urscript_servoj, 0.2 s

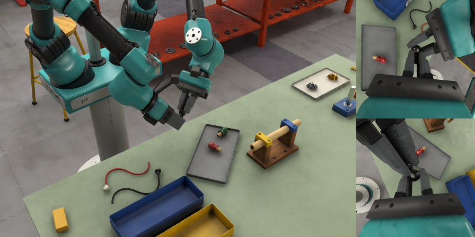R joints -9 38 97 43 21 68, 683 -92 971, 44 58 -68, 90 -30 33, 22. L joints -20 43 88 39 31 103, 672 -55 999, 25 -70 -67, -91 -41 10, 11. Camera 1350 -612 1664, -61 48 -63, 62 78 -1
servoj([-0.1552, 0.6560, 1.6873, 0.7453, 0.3643, 1.1808]) # right
rq_move(195) # right
servoj([-0.3521, 0.7557, 1.5421, 0.6796, 0.5350, 1.8044]) # left
rq_move(226) # left

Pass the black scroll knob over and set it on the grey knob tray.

rq_move(167) # right
servoj([-0.3520, 0.7554, 1.5426, 0.6791, 0.5343, 1.8033]) # left
rq_move(255) # left
